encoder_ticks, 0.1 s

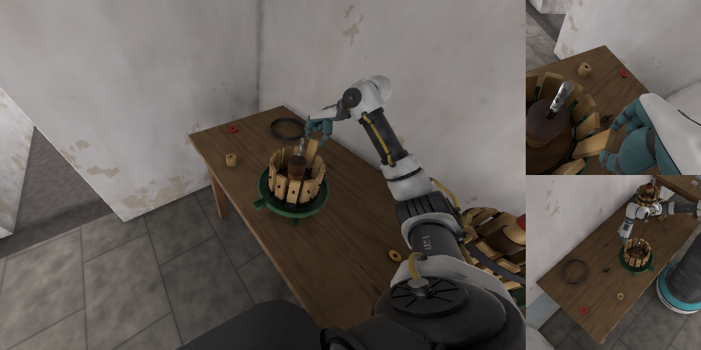R joints 33 56 99 69 -86 -11, 514 -451 229, 2 1 -100, 93 37 2, 16, tips 14 24 124, 15 66 126, 7 44 68, -10 42 60, -22 40 55. Torso joints 311. Base. Head -26 43. Camera 95 -42 632, 61 -32 -72, -44 -90 2
2421,2688,3173,2831,1066,1928,16,14,24,124,15,66,126,7,44,68,-10,42,60,-22,40,55,311,0,0,2048,1753,2538

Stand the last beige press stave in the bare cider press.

2391,2696,3211,2807,1087,1946,1,14,31,123,16,60,124,7,44,68,-10,42,60,-22,40,55,311,0,0,2048,1754,2538
